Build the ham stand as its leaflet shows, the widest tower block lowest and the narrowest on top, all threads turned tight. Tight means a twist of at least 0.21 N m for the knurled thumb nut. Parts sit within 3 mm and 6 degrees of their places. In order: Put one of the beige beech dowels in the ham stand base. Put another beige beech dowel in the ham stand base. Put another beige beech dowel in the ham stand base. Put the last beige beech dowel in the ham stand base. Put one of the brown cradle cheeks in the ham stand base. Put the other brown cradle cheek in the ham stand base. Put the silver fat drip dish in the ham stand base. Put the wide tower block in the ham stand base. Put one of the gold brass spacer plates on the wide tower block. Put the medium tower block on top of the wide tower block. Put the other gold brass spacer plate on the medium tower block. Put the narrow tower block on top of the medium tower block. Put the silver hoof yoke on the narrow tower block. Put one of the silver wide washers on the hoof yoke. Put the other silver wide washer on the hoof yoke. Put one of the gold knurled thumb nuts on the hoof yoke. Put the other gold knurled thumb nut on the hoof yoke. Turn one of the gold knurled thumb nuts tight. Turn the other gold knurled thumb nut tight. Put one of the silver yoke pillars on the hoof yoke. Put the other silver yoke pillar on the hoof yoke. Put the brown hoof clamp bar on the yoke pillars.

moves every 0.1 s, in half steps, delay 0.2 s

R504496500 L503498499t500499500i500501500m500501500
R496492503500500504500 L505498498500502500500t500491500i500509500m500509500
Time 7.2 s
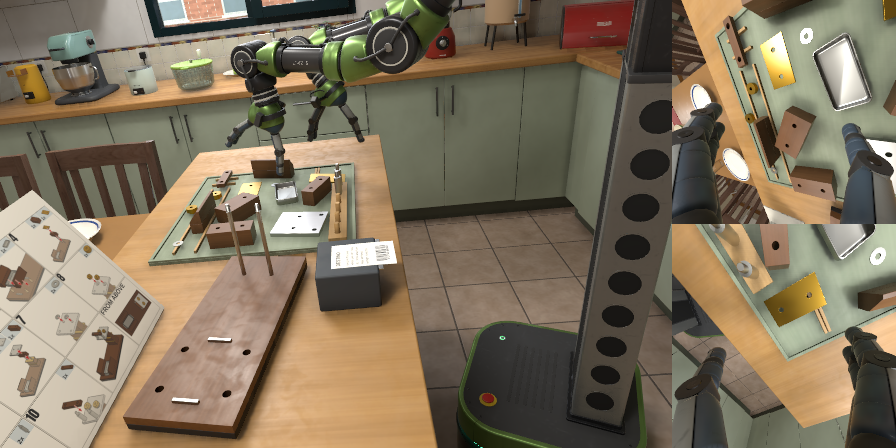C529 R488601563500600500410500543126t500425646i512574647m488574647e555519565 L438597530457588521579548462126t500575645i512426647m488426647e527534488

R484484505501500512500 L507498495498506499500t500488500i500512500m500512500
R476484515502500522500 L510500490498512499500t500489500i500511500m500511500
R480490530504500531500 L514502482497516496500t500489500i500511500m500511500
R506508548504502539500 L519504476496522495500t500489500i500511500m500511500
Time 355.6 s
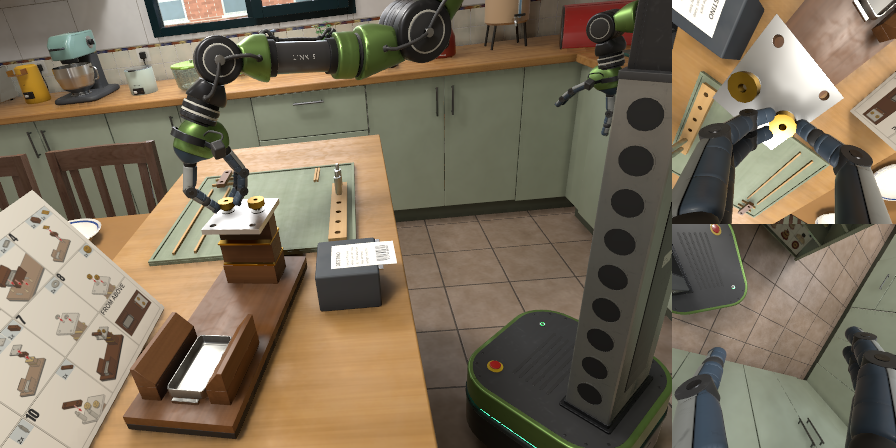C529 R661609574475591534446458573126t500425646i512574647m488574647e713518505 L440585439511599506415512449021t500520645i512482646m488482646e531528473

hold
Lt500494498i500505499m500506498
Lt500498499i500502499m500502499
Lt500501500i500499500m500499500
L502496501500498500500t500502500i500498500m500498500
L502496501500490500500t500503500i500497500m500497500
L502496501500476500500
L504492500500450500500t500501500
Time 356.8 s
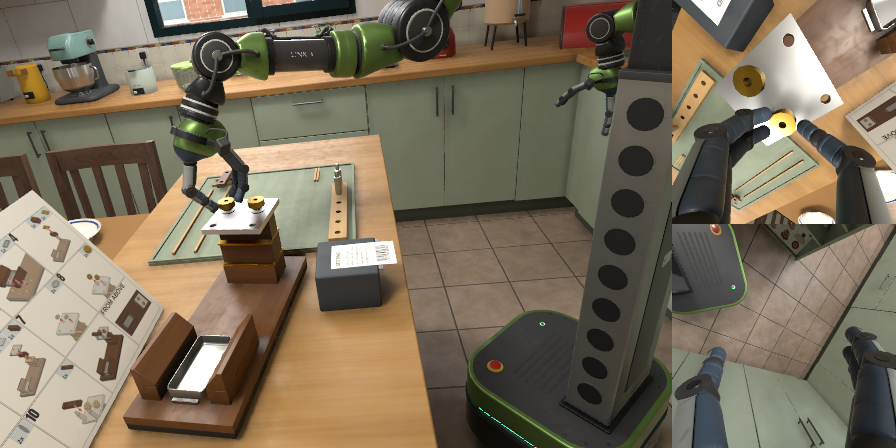C529 R661609574475591534446458573126t500425646i512574647m488574647e713518505 L440584439509599508425512435028t500523645i512478647m488478647e530527473

L504494497497360501500i500499500
L505496498498360499500
L504496500498360499500
L504496500500358500500
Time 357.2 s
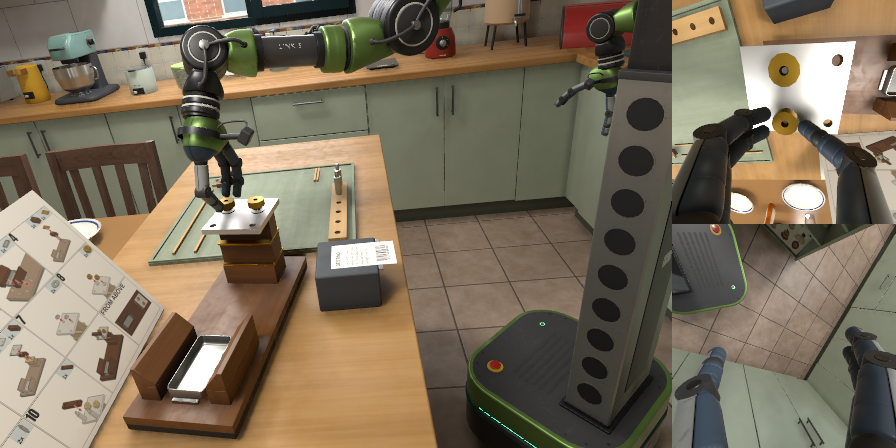C529 R661609574475591534446458573126t500425646i512574647m488574647e713518505 L441583439502599513480513403030t500524645i512477647m488477647e526524473

L504498500502358501500
L506496501502358501500
L506496501502358501500
L508496502502358501500
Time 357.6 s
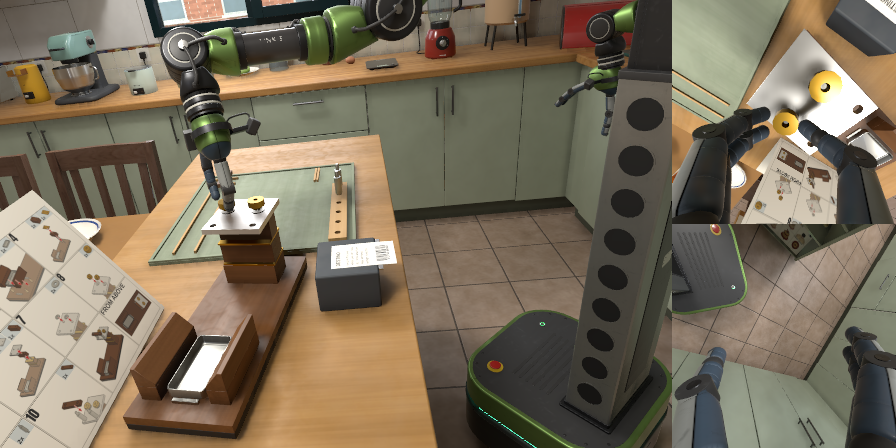C529 R661609574475591534446458573126t500425646i512574647m488574647e713518505 L440583439494599512543514411030t500525645i512477647m488477647e519516472

L507496504502358501500
L505496503502360501500
L505496503502360501500
L504496505502360501500
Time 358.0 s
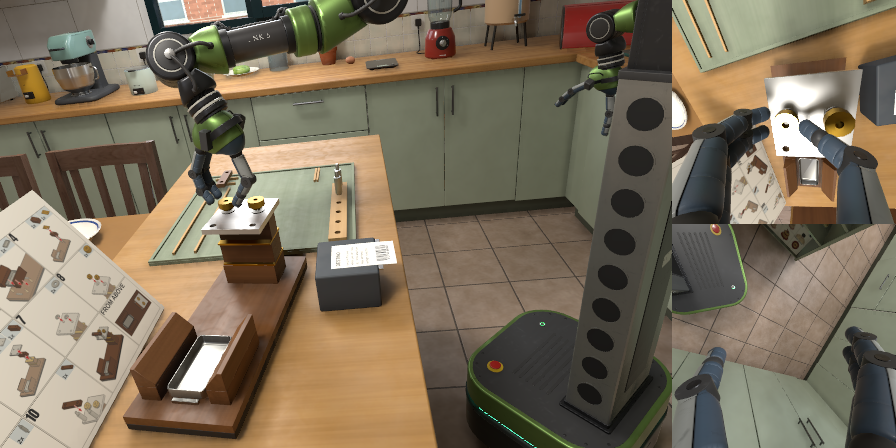C529 R661609574475591534446458573126t500425646i512574647m488574647e713518505 L440583440485599505592516463031t500525645i512477647m488477647e514509468

L504498505503358499500
L503498504504358497500
L503498504504358497500
L501498503504358497500
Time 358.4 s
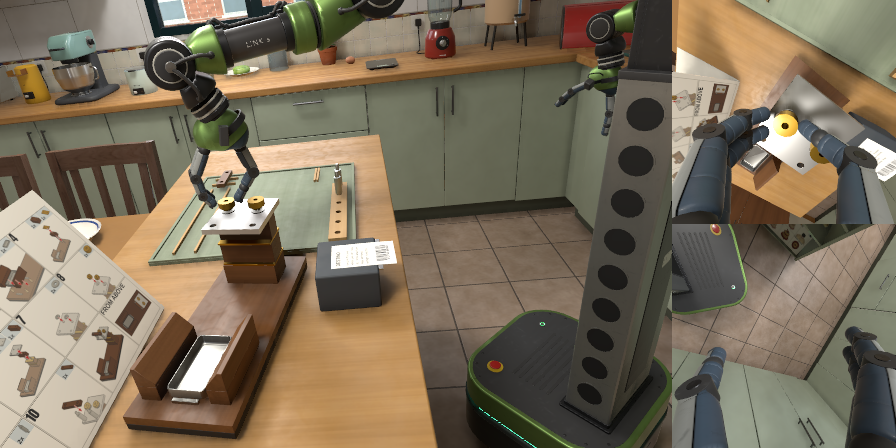C529 R661609574475591534446458573126t500425646i512574647m488574647e713518505 L440583440484599494592517534030t500525645i512477647m488477647e513508465

L501496503505358498500
L501496503507358499500
L501498503507358499500
L502498501506358501500
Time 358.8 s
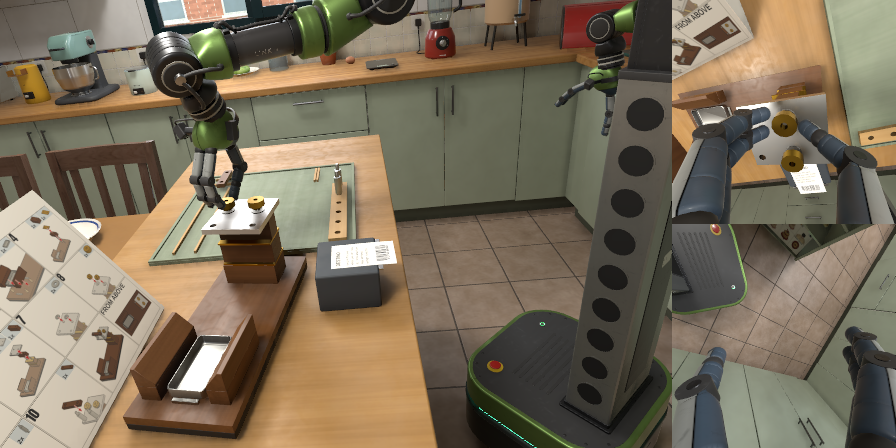C529 R661609574475591534446458573126t500425646i512574647m488574647e713518505 L440583440493599486545516588030t500524645i512477647m488477647e516511463

L502498501504358502500
L502498501504360502500
L499498502501360503500
L499498502501360503500
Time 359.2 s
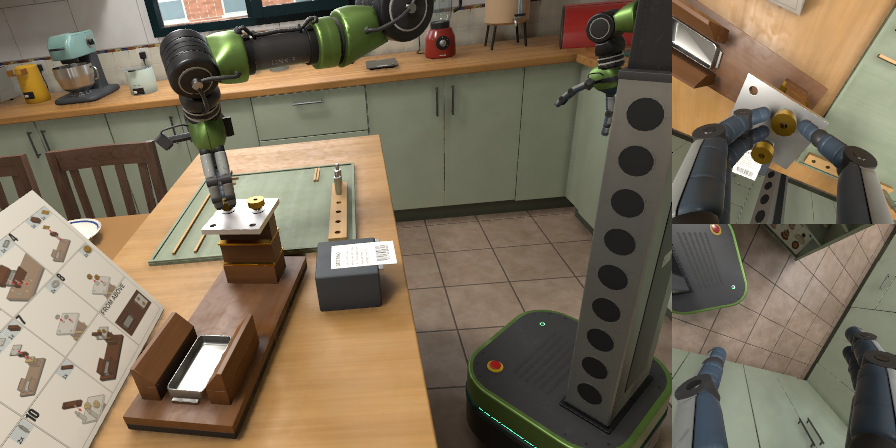C529 R661609574475591534446458573126t500425646i512574647m488574647e713518505 L440583440504599487473513595030t500524645i512477647m488477647e523518464

L499502502501360503500
L500504500501368503500
L498506499501382503500
L500506500501408503500
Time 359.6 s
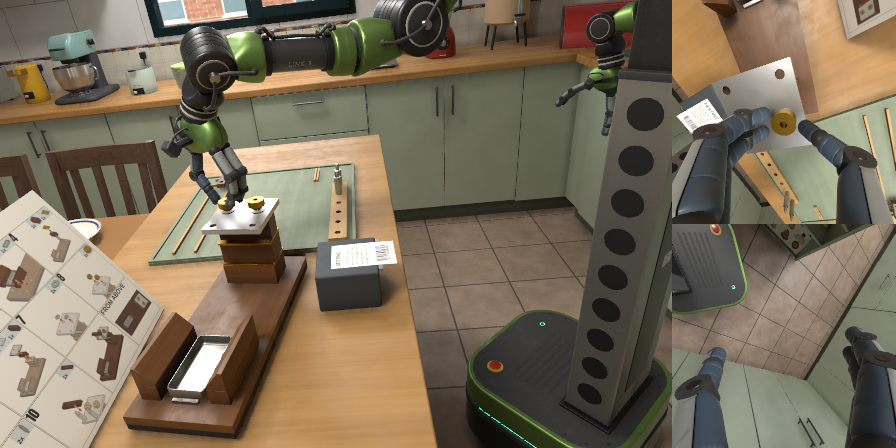C529 R661609574475591534446458573126t500425646i512574647m488574647e713518505 L440583440512599494412513545030t500524645i512477647m488477647e529525468

L499504502499434502500
L502504501499460502500
hold
hold
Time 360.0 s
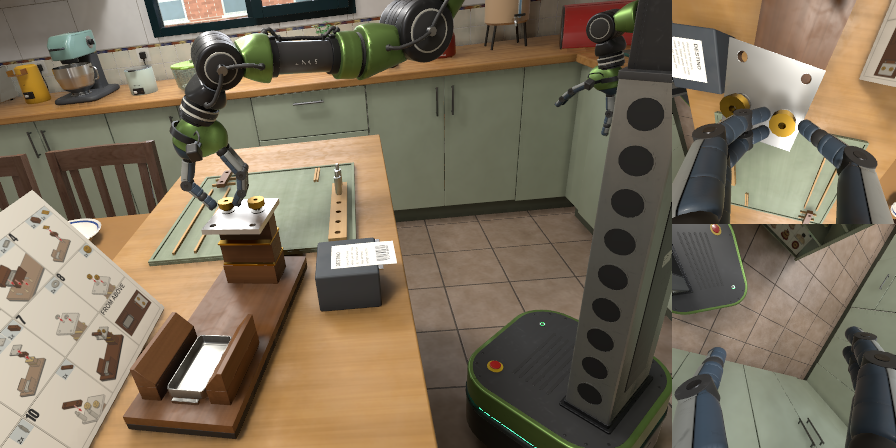C529 R661609574475591534446458573126t500425646i512574647m488574647e713518505 L440584439512599502401512493030t500524645i512477647m488477647e532528470

hold
hold
hold
Lt500496501i500505500m500505500
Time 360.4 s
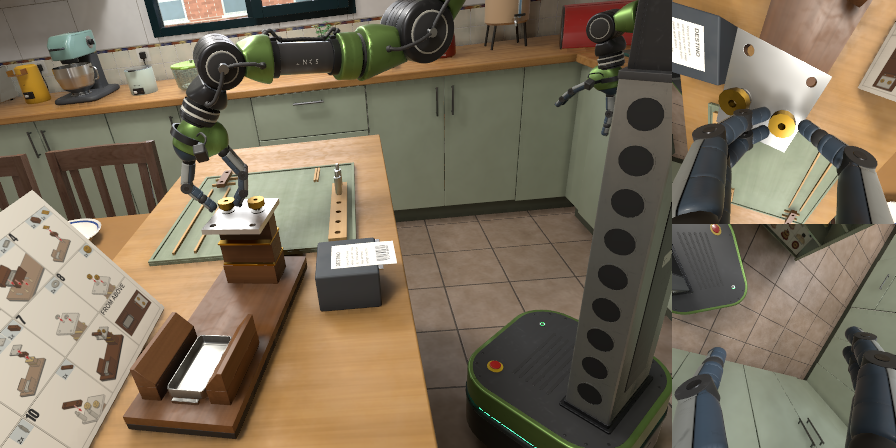C529 R661609574475591534446458573126t500425646i512574647m488574647e713518505 L440585439511599502402512484030t500524645i512477647m488477647e532528471

L502498501500502500500
L502498501500512500500t500496500
L501498503500524500500t500496498i500503498m500503498
L501498503500550500500t500498500i500503500m500501500
L503498504500576500500t500498500m500501500
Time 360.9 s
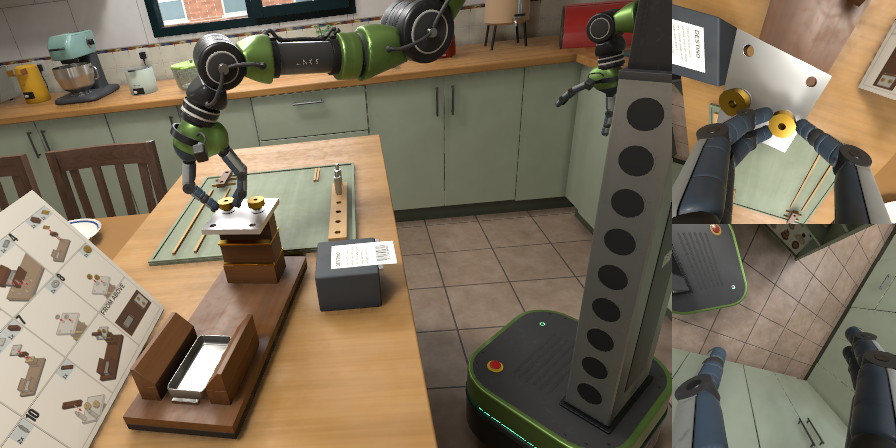C529 R661609574475591534446458573126t500425646i512574647m488574647e713518505 L440585439512599502402512486023t500521646i512479647m488481647e532528471

L503496504500602500500t500497499i500504499m500502499
L504498505500622500500t500493497i500507497m500507498
L503498504500634500500t500491496i500507497m500508497
L503498504502640501500t500492497i500505498m500506498
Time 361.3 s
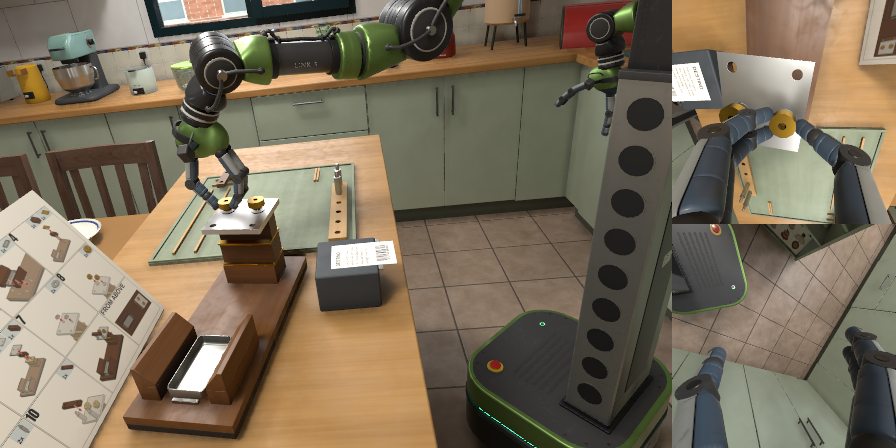C529 R661609574475591534446458573126t500425646i512574647m488574647e713518505 L440585440512599497404513524022t500520645i512481647m488482646e531527469

L503496504502642501500t500491497i500506498
L503496504502642501500t500491497i500507498m500507498
L504496502500642500500t500490497
L504496502500642500500m500508498
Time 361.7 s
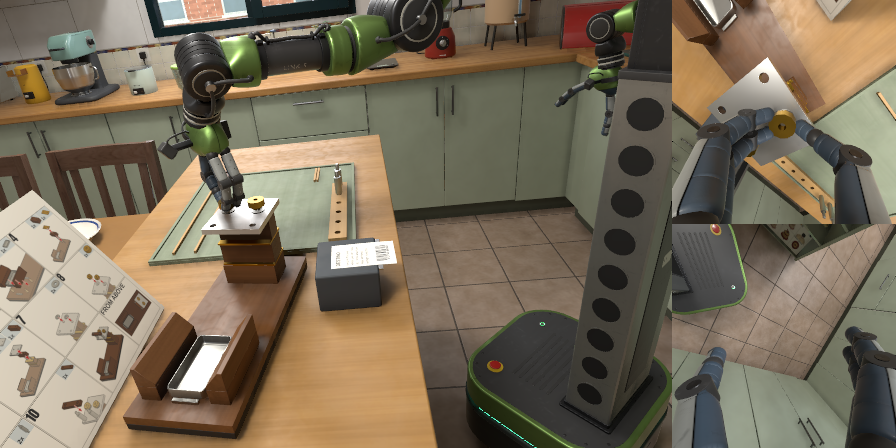C529 R661609574475591534446458573126t500425646i512574647m488574647e713518505 L440585440508599489444513582020t500519645i512481646m488483646e526522466

L504496502497642501500
L504496502497642501500
L504496500497642501500
L504496500497642501500
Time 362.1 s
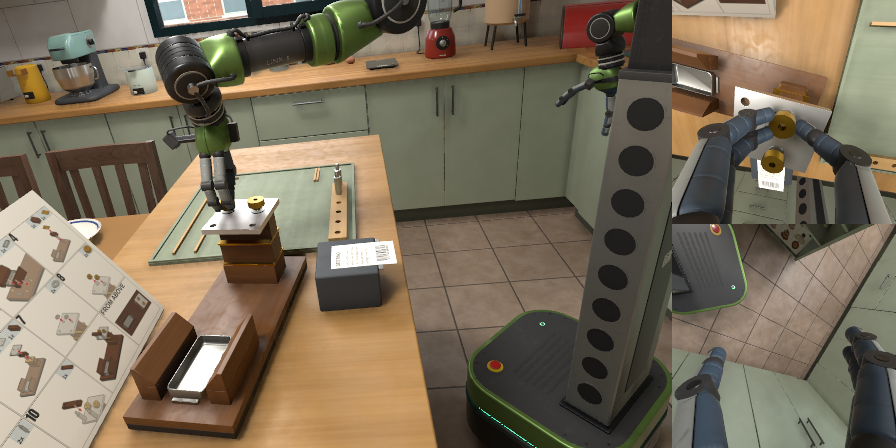C529 R661609574475591534446458573126t500425646i512574647m488574647e713518505 L441585440499599486505514599020t500519645i512482646m488483646e519514463

L504496500497642501500t500492497i500505498m500506497
L503496499497642501500m500506498
L503496499496642498500t500492498
L501496498496642498500t500491497
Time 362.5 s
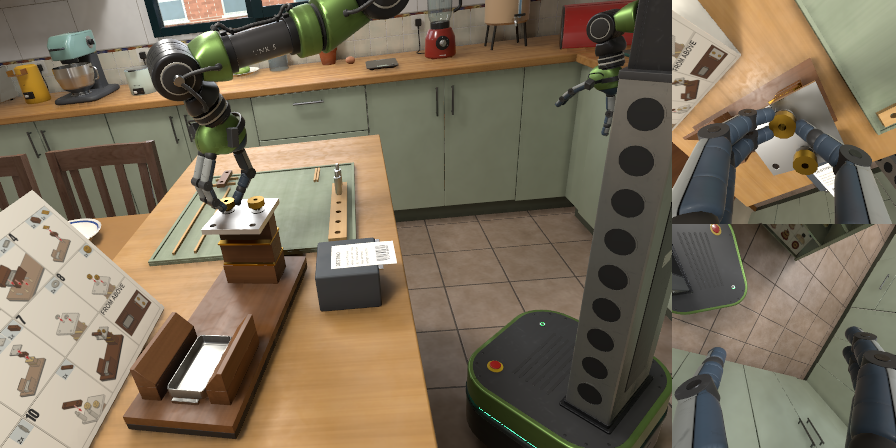C529 R661609574475591534446458573126t500425646i512574647m488574647e713518505 L441585440487599491576516563020t500519645i512482646m488483646e514508463

L501496498496642498500t500490497i500507498m500508498
L501496498497642496500
L500496500496642495500i500506498
L498496499496644495500m500507497
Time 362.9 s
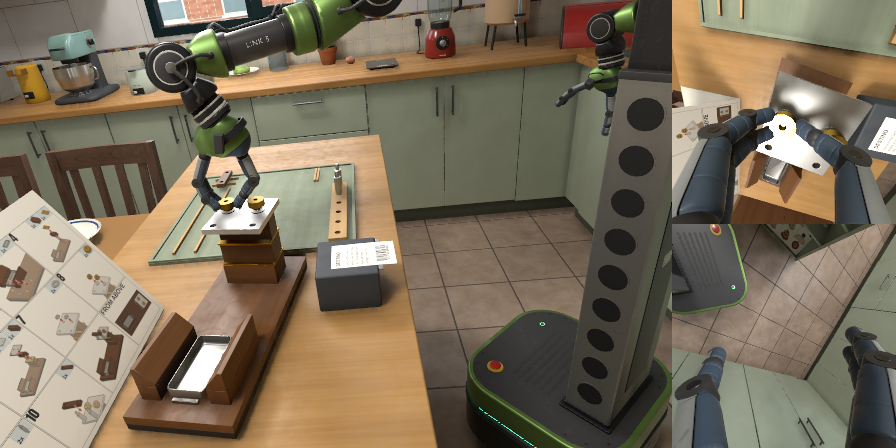C529 R661609574475591534446458573126t500425646i512574647m488574647e713518505 L441585439484599502599516496020t500519645i512482646m488483646e512507466

L498496499495644497500t500491497i500505498
L498496499495644497500m500506498
L497496501494642499500t500492497m500505498
L499496502493642501500t500491497
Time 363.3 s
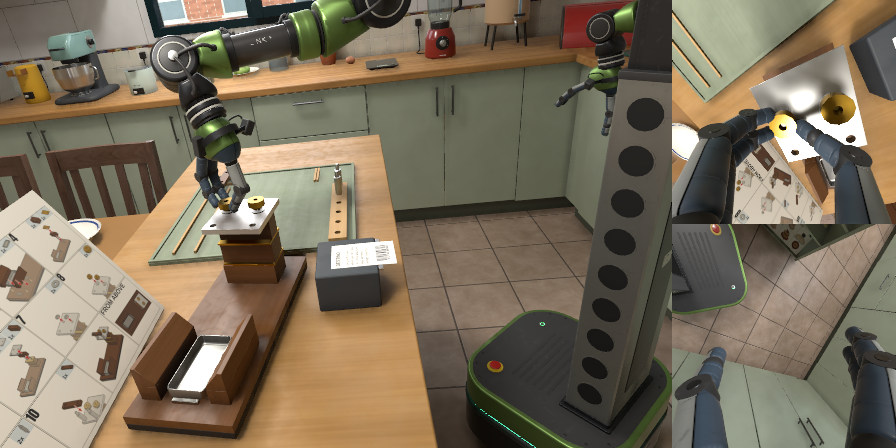C529 R661609574475591534446458573126t500425646i512574647m488574647e713518505 L441585439490599511570515430020t500520645i512482646m488483646e515512469

L499498502495642502500m500506498
L499498502496644503500t500489497
L499496502496644503500t500488496
L498496504498642504500i500505499m500507498
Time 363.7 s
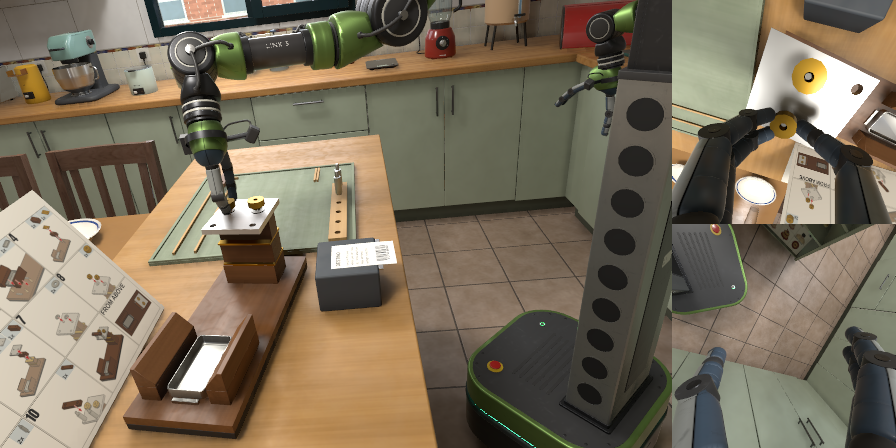C529 R660609574475591534446458573126t500425646i512574647m488574647e712518505 L440585439500599514504514401020t500520645i512482646m488483646e522520473

L498496504498632504500t500489497
L498496504498618504500
L499496502497594505500
L499496502498568504500t500490497i500504499m500505498
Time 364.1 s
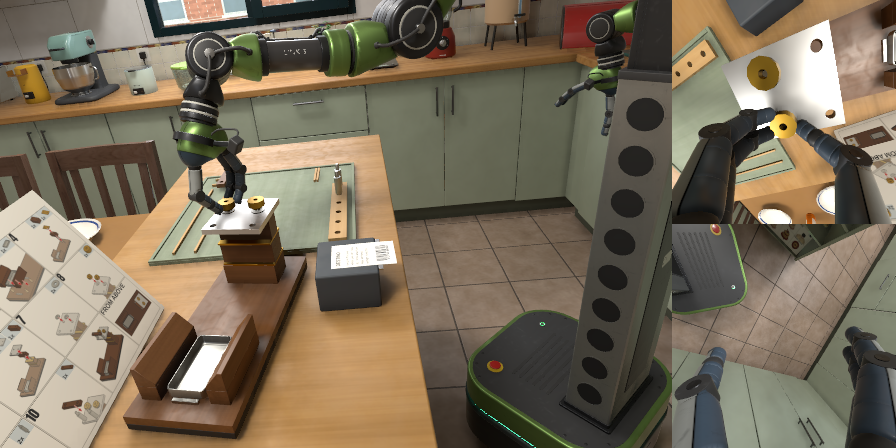C529 R660609574475591534446458573126t500425646i512574647m488574647e712518505 L440585439508599511444514418020t500520645i512482646m488484646e528526473

L499498502500540504500t500492497m500504498
Lt500493498i500503499
Lt500494498i500502499m500504499
L502496501i500503499
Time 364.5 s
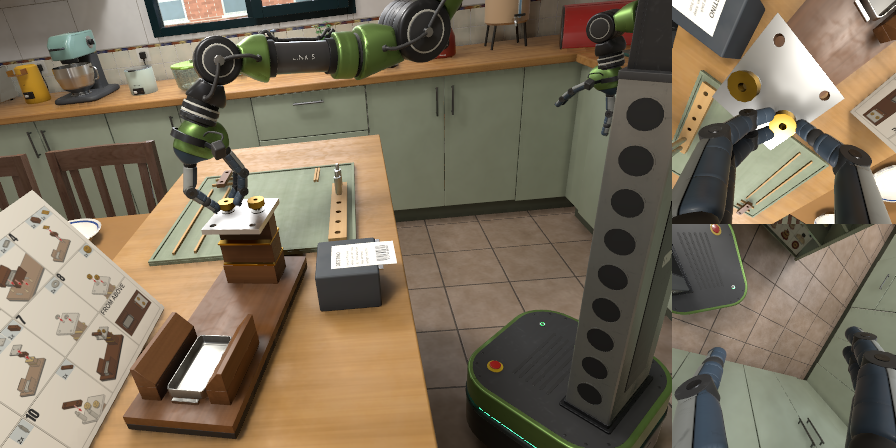C529 R661609574475591534446458573126t500425646i512574647m488574647e712518505 L440585439511599506414512450020t500519645i512482647m488483646e531528473

hold
Lt500493498i500505498m500505498
Lt500495499i500503499m500504499
Lt500498500i500501500m500501500
Lt500501500i500499500m500499500
Lt500502500i500498500m500498500
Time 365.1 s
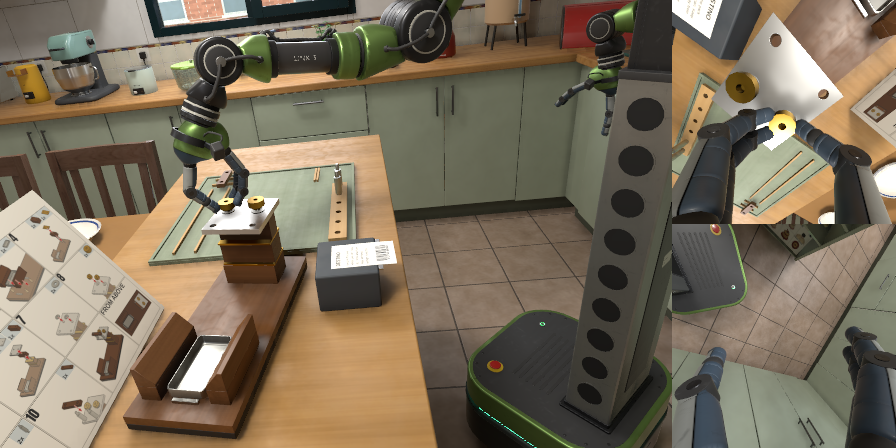C529 R661609574475591534446458573126t500425646i512574647m488574647e713518505 L440585439510599506413512451021t500520645i512481646m488482647e531528472

Lt500503500i500496500m500496500
L502496501500490500500t500503500
L502496501500476500500
L503492499500450500500m500498500
L504490500500424500500
L504488500500398500500
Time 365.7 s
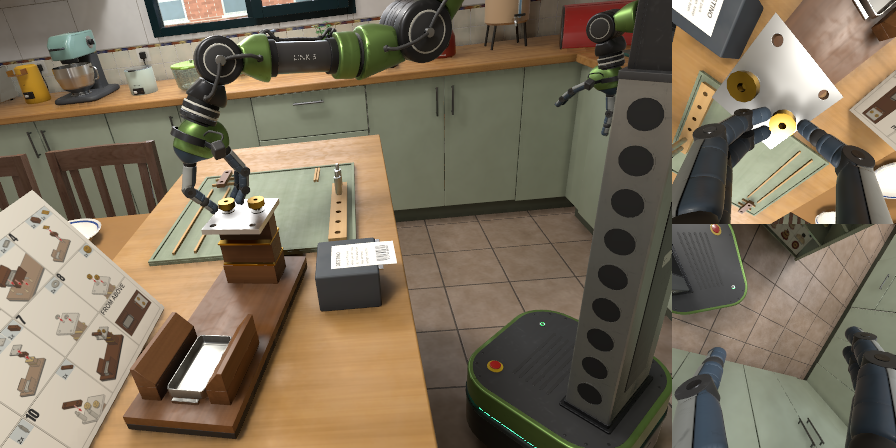C529 R661609574475591534446458573126t500425646i512574647m488574647e713518505 L440585439510599507415512448029t500523645i512477647m488478647e531528473

L504490500498378499500t500501500m500499500
L504494500498368499500
L504494497498362499500
L505496498498360499500
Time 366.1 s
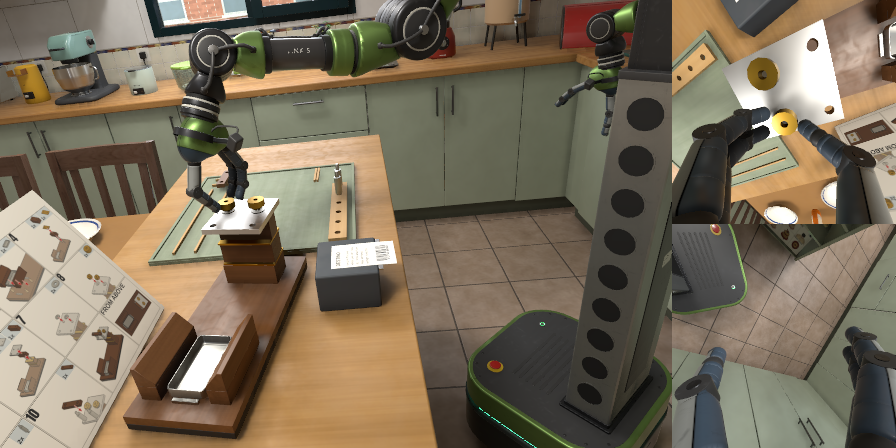C529 R661609574475591534446458573126t500425646i512574647m488574647e713518505 L440584439506599511447513416030t500524645i512477647m488477647e529526473

L503496499500358500500
L504496500500358500500
L504496500500358500500
L506496501502358501500
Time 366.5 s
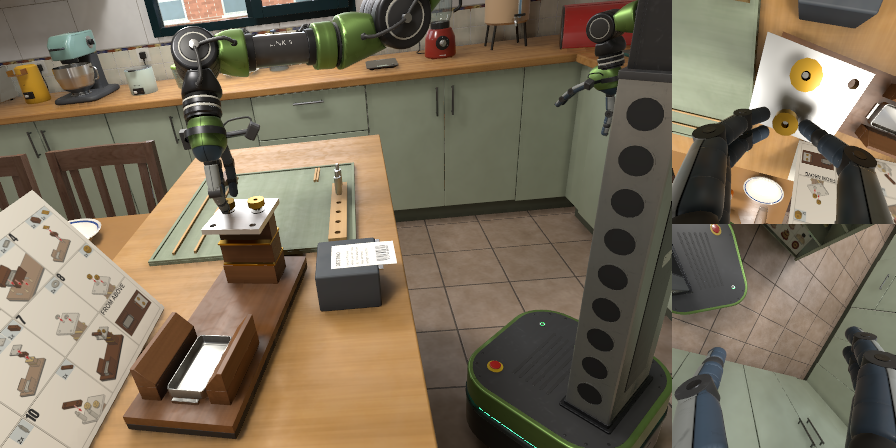C529 R661609574475591534446458573126t500425646i512574647m488574647e713518505 L441583439498599513516513402031t500525646i512477647m488477647e522520473

L506496501502358501500
L508498502502358501500
L507496504502358501500
L507496504502360501500t500499500
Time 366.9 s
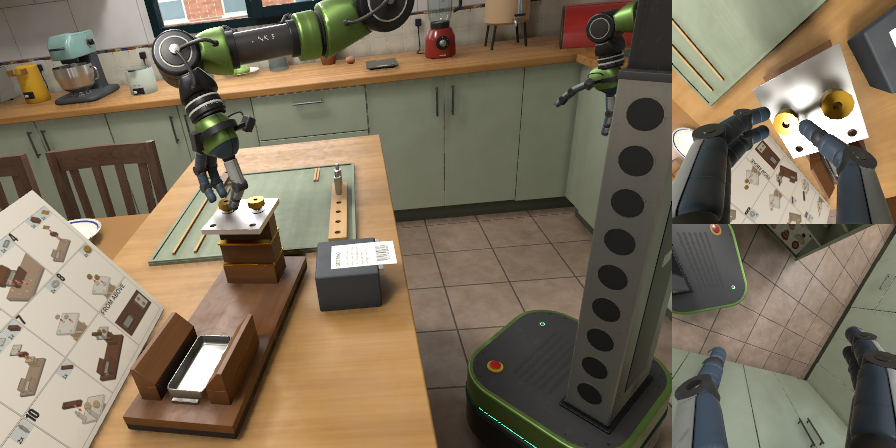C529 R661609574475591534446458573126t500425646i512574647m488574647e713518505 L440583440488599509578515439031t500525646i512477647m488477647e515512470

L505496503502360501500
L504496505500360500500
L503498504501358498500
L503498504501358498500
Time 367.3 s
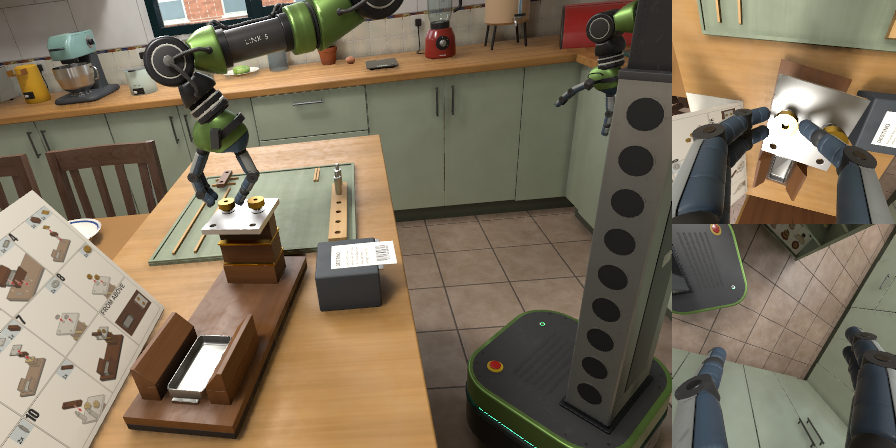C529 R661609574475591534446458573126t500425646i512574647m488574647e713518505 L441583440484599500599516499031t500525646i512477647m488477647e513508466

L503498504504358497500
L503496504505358498500
L503496504505358498500
L501496503507358499500
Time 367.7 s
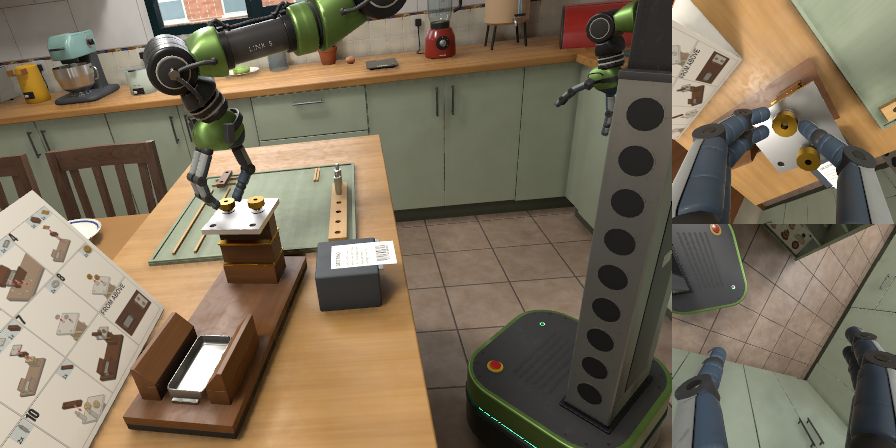C529 R661609574475591534446458573126t500425646i512574647m488574647e713518505 L440583440488599489574517565031t500524646i512477647m488477647e514508464

L501498503506358501500
L500498500506358501500
L500498500504358502500
L500498500504358502500
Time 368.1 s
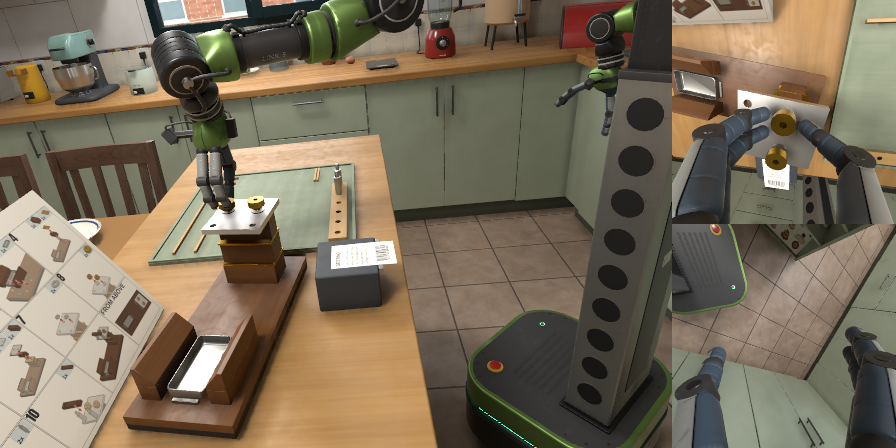C529 R661609574475591534446458573126t500425646i512574647m488574647e713518505 L440583440500599486501514599031t500524646i512477647m488476647e519514463

L499498502501360503500
L499500502501360503500
L499502502501362503500
L500504500501368503500
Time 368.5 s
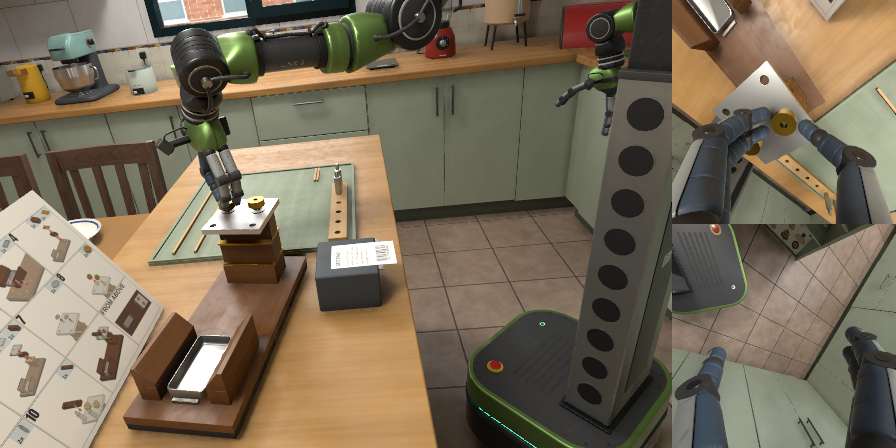C529 R661609574475591534446458573126t500425646i512574647m488574647e713518505 L440583439509599490434513574031t500524646i512477647m488477647e526522466

L500506500501382503500
L500506500499408502500
L500504500499434502500
L502504501499460502500
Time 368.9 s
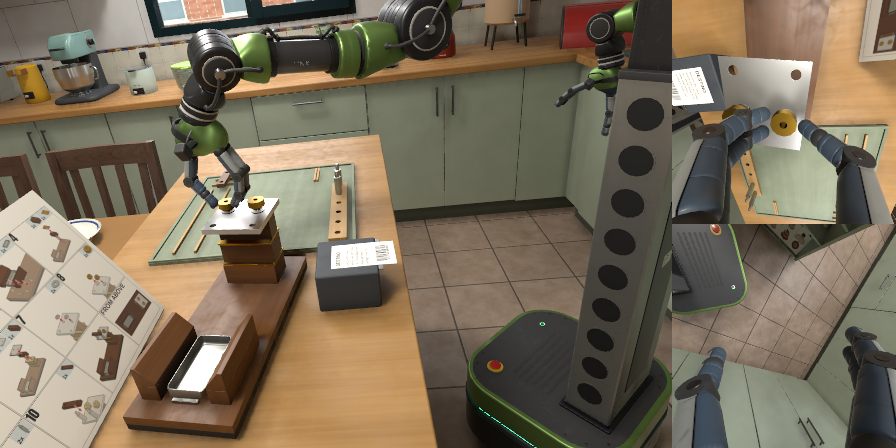C529 R661609574475591534446458573126t500425646i512574647m488574647e713518505 L440584439513599498403513521031t500524646i512477647m488477647e531527469

hold
hold
hold
hold
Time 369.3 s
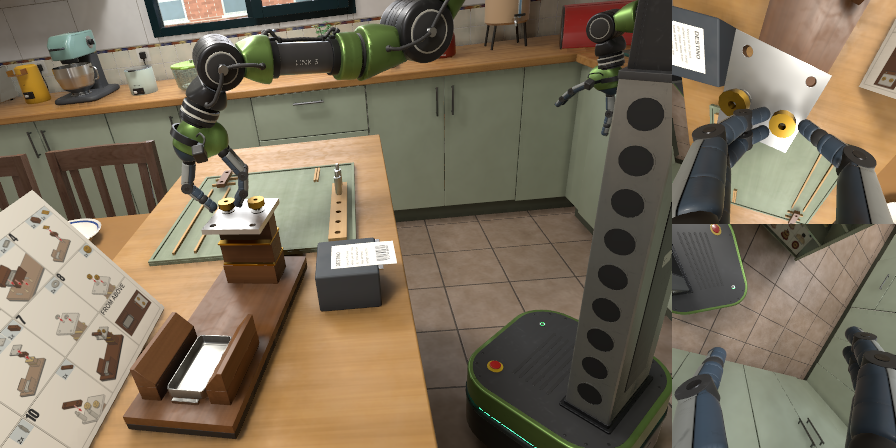C529 R661609574475591534446458573126t500425646i512574647m488574647e713518505 L440585439512599502402512485031t500524646i512477647m488477647e532528471

hold
Lt500496500i500504500m500505500
L502498501500502500500t500496499i500503499m500503499
L502498501500512500500t500489496i500509497m500509497
L502496501500524500500t500497499i500502499m500502499
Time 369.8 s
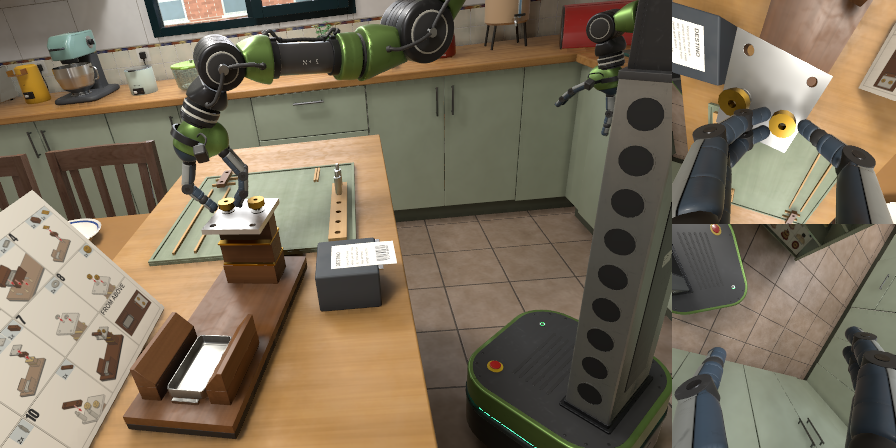C529 R661609574475591534446458573126t500425646i512574647m488574647e713518505 L440585439512599502402512484027t500523646i512478647m488478647e532528471

L501496503500550500500t500491497i500507498m500507498
L503496504500576500500t500483494i500514496m500513496
L503498504500602500500t500478490i500519493m500517494
L504496502500622500500t500480492m500515495
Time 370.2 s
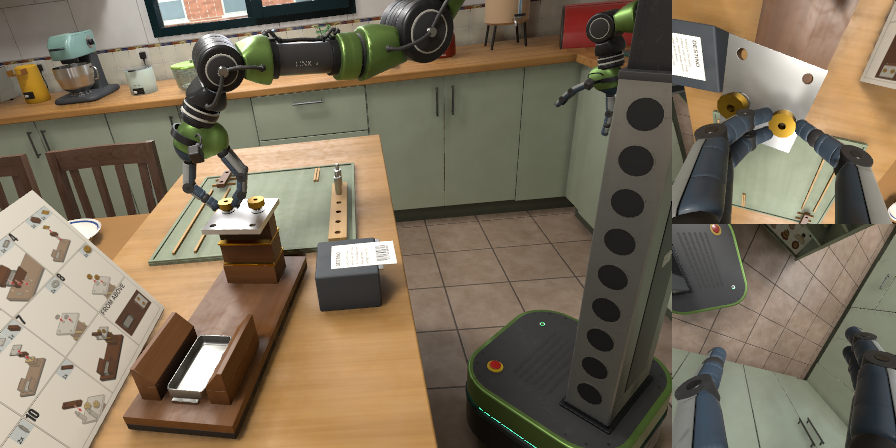C529 R661609574475591534446458573126t500425646i512574647m488574647e713518505 L440585440512599500401512499021t500519644i512480646m488482645e532528471

L504496502499634502500t500482492i500517494m500513495
L504496502501640503500t500483493i500516494m500512496
L504496502502642501500t500484494i500515495m500511496
L504496502502642501500t500485494
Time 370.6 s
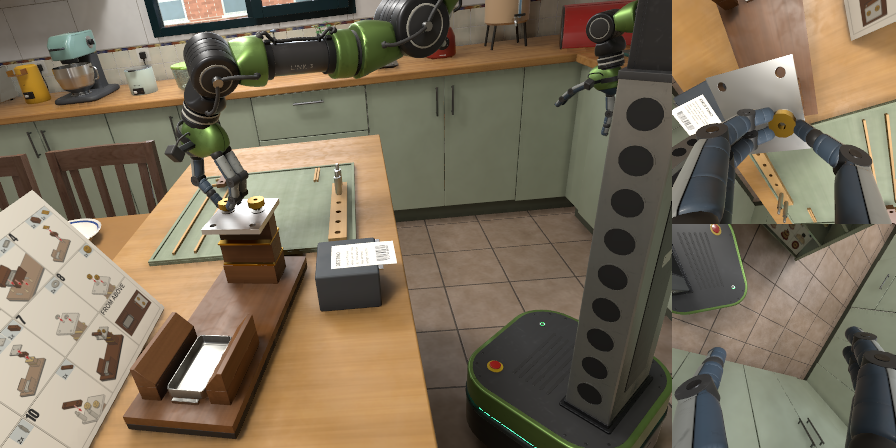C529 R661609575475591534446458573126t500425646i512574647m488574647e713518505 L440585440511599492418513556019t500518644i512481646m488483645e529525468

L502496501500642500500t500486495i500514496m500510497
L502496501498642499500
L502496501498642499500
L502498501496642498500t500487495i500513495m500509497
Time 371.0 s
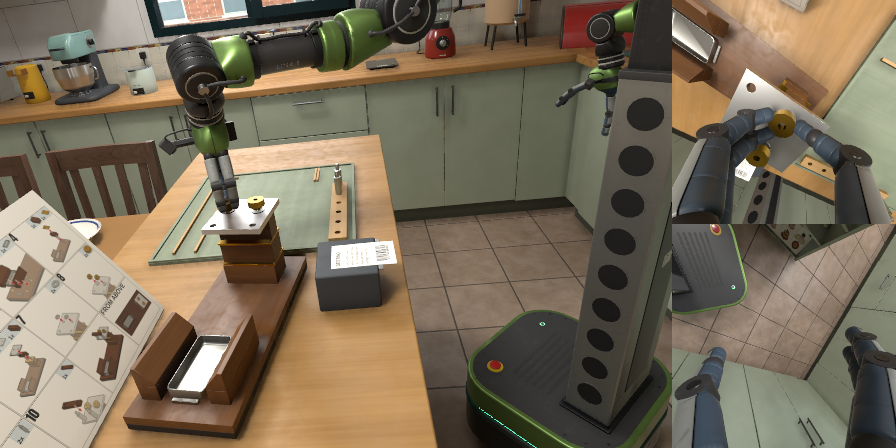C529 R661609575475591534446458573126t500425646i512574647m488574647e713518505 L441585440502599487477514596019t500518644i512481646m488483646e523519464

L502498501498642499500i500512496m500508497
L503498499497642501500t500488496i500511496
L503498499497642501500
L503498499497642501500m500507498
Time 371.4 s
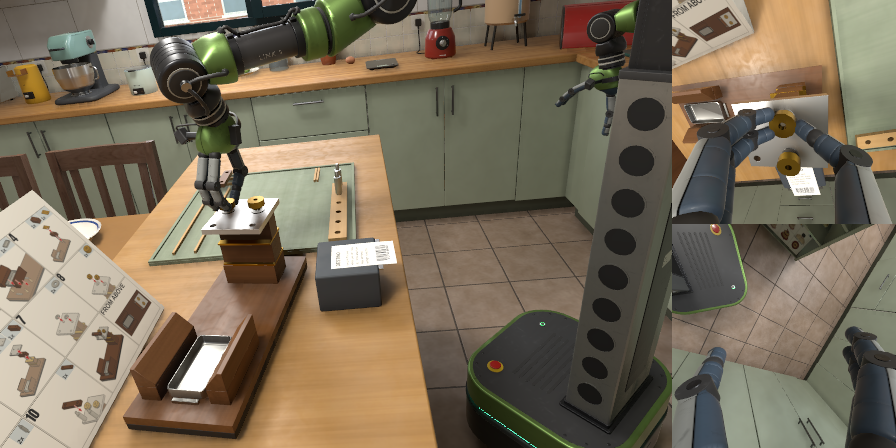C529 R661609574475591534446458573126t500425646i512574647m488574647e713518505 L441585440492599487548515586019t500519644i512481646m488484646e516510463

L502498501498642499500
L500496500499642497500
L500496500497644496500
L500498500497644496500
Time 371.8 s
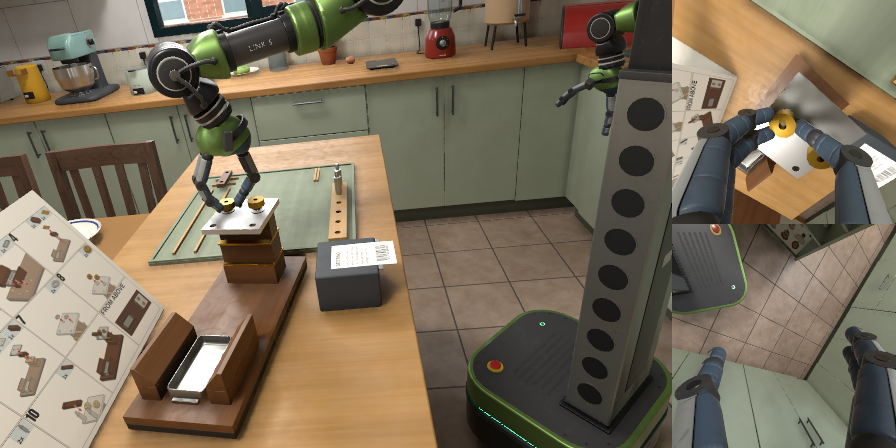C529 R661609574475591534446458573126t500425646i512574647m488574647e713518505 L441585439484599496593517532020t500519644i512481646m488484646e513507464

L500498500496644495500
L499498502496642495500
L499498502495642497500
L499498502495644497500
